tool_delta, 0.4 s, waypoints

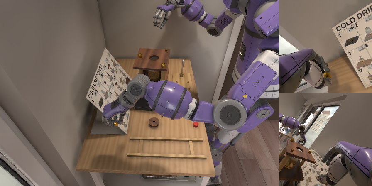R 87 468 1064, -41 80 -44, -54 -60 -59, 34, tips 15 22 125, 23 71 126, 7 71 125, -10 40 66. L -130 618 498, 0 100 1, 100 0 10, 14, tips 15 -33 124, 23 -62 125, 6 -61 125, -10 -40 61. Base. Camera 827, -4 68 73, 100 5 0

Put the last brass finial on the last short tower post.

R500500499500500500501t500500500m500501500r500500500 L598574430500499524486t500495499i500501499m500502499r500500500
